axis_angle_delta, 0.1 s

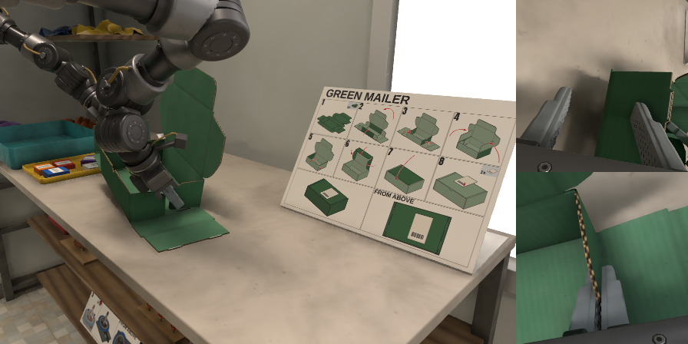R 463 -84 31, 56 8 -83, -20 -95 -22, 2. L 528 258 127, 43 -57 -70, -14 -81 57, 59. Base. Camera 22 -817 354, 65 70 -29, 73 -69 0

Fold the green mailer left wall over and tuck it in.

right position: 0.2 0.3 -0.9; rotation: -0.94 0.33 -0.10 2.0; gripper: 0.0
left position: -0.3 -2.6 -0.8; rotation: -1.00 0.09 0.00 6.5; gripper: 8.2
base: 0.0 0.0 0.0
